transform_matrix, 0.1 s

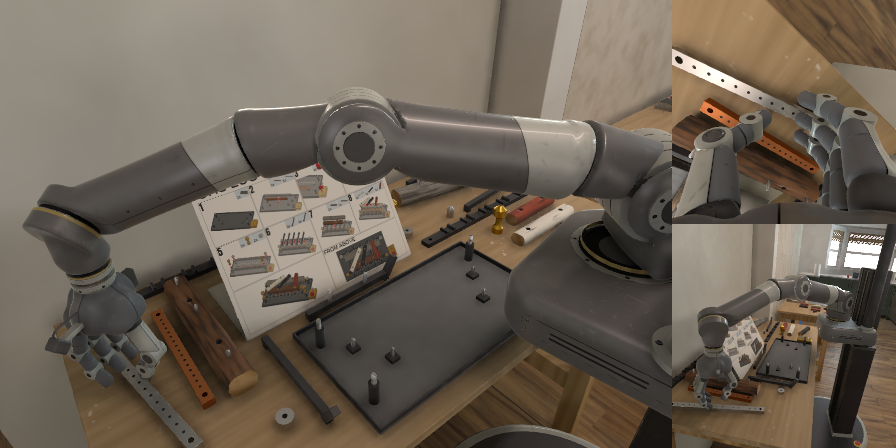R 581 558 60, -1 1 -100, 89 46 0, 31, tips 0 -29 176, 30 26 179, 0 26 178, -30 26 178. Base. Camera -46 654 644, 62 -57 -54, -70 -71 -6
matrix: -0.457 0.890 -0.006 0.581 0.890 0.457 0.008 0.558 0.010 -0.002 -1.000 0.060; gripper: 0.031; thumb: 0.000 -0.029 0.176; index: 0.030 0.026 0.179; middle: 0.000 0.026 0.178; ring: -0.030 0.026 0.178
base: 0.000 0.000 0.000

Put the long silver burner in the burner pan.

matrix: -0.056 0.998 -0.001 0.582 0.998 0.056 0.001 0.557 0.001 -0.001 -1.000 0.060; gripper: 0.032; ring: -0.030 0.027 0.178
